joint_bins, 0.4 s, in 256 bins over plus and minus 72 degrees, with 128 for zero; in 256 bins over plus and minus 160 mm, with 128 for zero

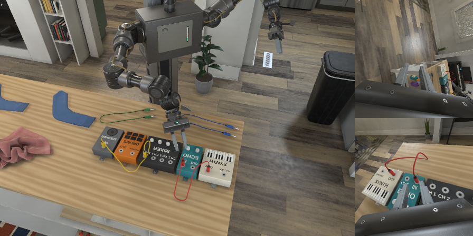R joints 90 29 -85 76 -59 -38 -48, 785 -252 119, 76 -7 -65, -13 -99 -4, 28. L joints 16 117 -12 127 -31 2 -12, 485 468 251, 75 -19 -64, 30 -76 58, 28. Torso joints 649. Base. Camera 1459 -566 1058, -64 28 -71, 40 92 0

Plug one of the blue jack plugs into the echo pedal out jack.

130 121 141 138 104 133 199 66 128 129 129 128 128 129 129 66 125 128 128 128
